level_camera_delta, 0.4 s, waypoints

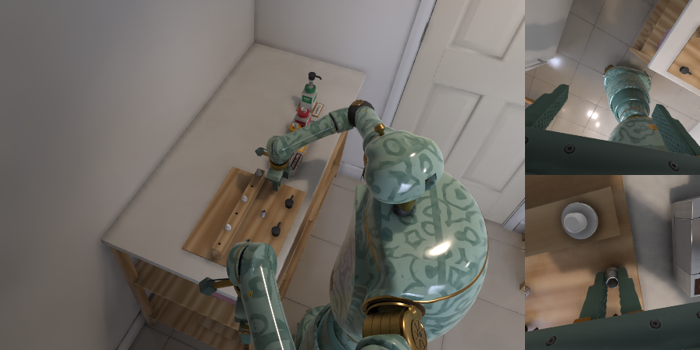R 90 1260 978, 0 100 -1, 39 0 92, 16. L 2 884 348, 0 100 0, 15 0 99, 110. Base. Camera 1292, 2 77 63, 100 -3 0

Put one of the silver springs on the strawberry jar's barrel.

R500485500500500500497 L500500500 B500500500
